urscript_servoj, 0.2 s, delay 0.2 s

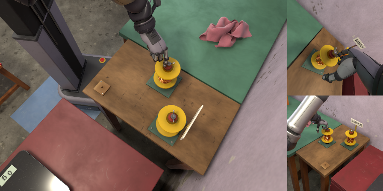R joints 148 29 14 124 75 51 -55, 474 -217 145, 0 0 -100, 72 -70 0, 45, tips 13 2 104, 12 82 104, 5 37 62, -8 34 55. Torso joints 764. Base. Camera 467 -582 703, -3 36 -93, 99 12 1
servoj([2.5857, 0.5042, 0.2475, 2.1714, 1.3139, 0.8959, -0.9679])
rq_move(114)
set_thumb([0.013, 0.002, 0.104])
set_index([0.012, 0.082, 0.104])
set_middle([0.005, 0.037, 0.062])
set_ring([-0.008, 0.034, 0.055])
set_torso([0.764])
set_base([0.000, 0.000, 0.0000])

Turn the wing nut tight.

servoj([2.4976, 0.4601, 0.3037, 2.0286, 1.3882, 0.8835, -1.0432])
rq_move(127)
set_thumb([0.013, 0.003, 0.104])
set_index([0.012, 0.074, 0.105])
